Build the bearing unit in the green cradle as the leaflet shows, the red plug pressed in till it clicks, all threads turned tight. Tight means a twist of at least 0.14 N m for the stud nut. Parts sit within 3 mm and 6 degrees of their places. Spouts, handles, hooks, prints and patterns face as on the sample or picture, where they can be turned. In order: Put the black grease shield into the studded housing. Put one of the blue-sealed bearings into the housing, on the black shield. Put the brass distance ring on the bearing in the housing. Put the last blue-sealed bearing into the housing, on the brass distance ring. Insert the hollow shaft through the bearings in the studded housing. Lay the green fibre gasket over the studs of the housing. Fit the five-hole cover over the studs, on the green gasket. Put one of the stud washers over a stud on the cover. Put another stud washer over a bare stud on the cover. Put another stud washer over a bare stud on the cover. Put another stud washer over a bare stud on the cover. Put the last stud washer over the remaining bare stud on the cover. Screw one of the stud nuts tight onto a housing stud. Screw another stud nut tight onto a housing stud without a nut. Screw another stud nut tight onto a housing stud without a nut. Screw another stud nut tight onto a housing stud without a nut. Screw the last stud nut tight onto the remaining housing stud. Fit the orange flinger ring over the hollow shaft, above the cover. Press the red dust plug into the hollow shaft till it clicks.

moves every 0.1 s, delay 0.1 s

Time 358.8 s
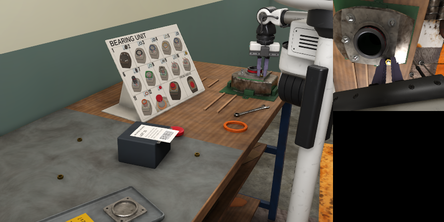C522 R592605607500600500597500474013e648545536

R501500500500558499500e500501500
R501500500500558500500
R500500500500559500500e499498500
R500500500500559500500e500502501
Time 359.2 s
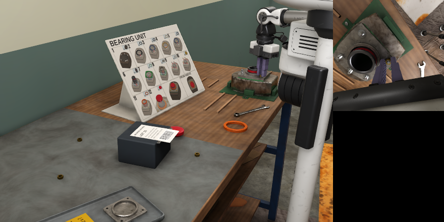C522 R592605607500600500548500412013e648544536

R500500500500555500503
R501500500500536500500
hold
hold
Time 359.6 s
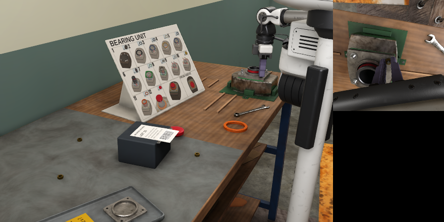C522 R592605607500600500488500401014e647543536

R500500500
hold
R500500500500500500500
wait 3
R500497500500500500503
R499494500500496500500
R499495500500478500500
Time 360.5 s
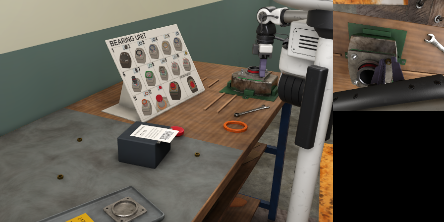C522 R592605607501600500488500401016e647543536

R500498500500457500500
R500500500500445500500e504516504
R501500500500442500500
R500500500500441500500
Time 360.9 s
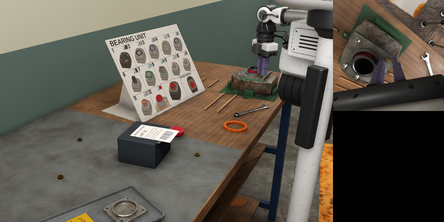C522 R592604607500600500545500410019e648545536

R500500500500441500500
R499500500500442500500
R500500500500442500500
R500500500500442500500
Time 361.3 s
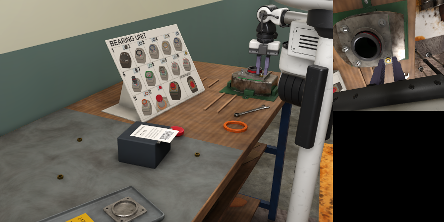C522 R592604607500600500596500470019e649551537

R500500500500442500500
R500501500500442500500
R500500500500442500500
R500500500500442500500
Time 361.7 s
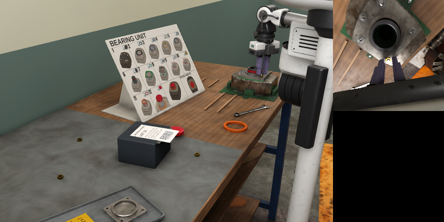C522 R592604607500600500588500548019e650554538

R500500500500441500500
R500500500500441500500
R500500500500442500500
R500500500500442500500
